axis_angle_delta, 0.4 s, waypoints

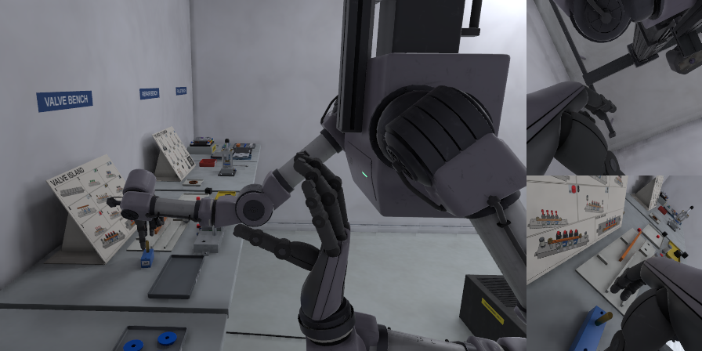R 628 -358 81, -1 0 -100, 16 -99 0, 82, tips 15 -2 124, 25 95 125, 5 95 125, -11 41 66, -27 38 59. L 244 277 414, 76 -17 62, 61 -13 -78, 96, tips 15 12 123, 26 -105 124, 5 -106 125, -16 -106 122, -40 -102 103. Base. Camera 246 695 545, 2 -97 -24, -100 -3 1

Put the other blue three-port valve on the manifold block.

right position: 0.0 0.1 -5.7; rotation: -0.45 -0.90 -0.03 0.5; gripper: 8.2; thumb: 0.0 0.1 0.0; index: 0.0 -0.1 0.0; middle: 0.0 0.0 0.0; ring: 0.0 0.0 0.0; little: 0.0 0.0 0.0
left position: 0.0 0.0 0.0; thumb: 0.0 0.0 0.0; index: 0.0 0.0 0.0; middle: 0.0 0.0 0.0
base: 0.0 0.0 0.0
